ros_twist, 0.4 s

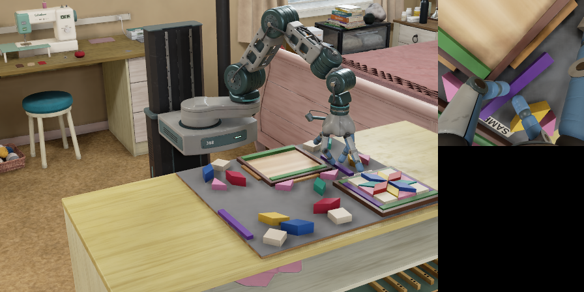R 503 286 37, 0 0 -100, 4 100 0, 13, tips 0 -16 157, 124 0 138, 0 16 158, -124 0 138. Base. Camera 1927 -815 825, -83 40 -38, 44 90 -3

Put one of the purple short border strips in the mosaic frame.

twist: {linear: {x: -0.001, y: -0.002, z: -0.001}, angular: {x: 0.00, y: 0.00, z: 0.00}}
gripper: {position: 0.001}
thumb: {thumb_x: 0.000, thumb_y: 0.016, thumb_z: -0.001}
index: {index_x: 0.000, index_y: 0.000, index_z: 0.000}
middle: {middle_x: 0.000, middle_y: -0.018, middle_z: 0.000}
ring: {ring_x: 0.000, ring_y: 0.000, ring_z: 0.000}
cmd_vel: {linear: {x: 0.000, y: 0.000}, angular: {z: 0.000}}
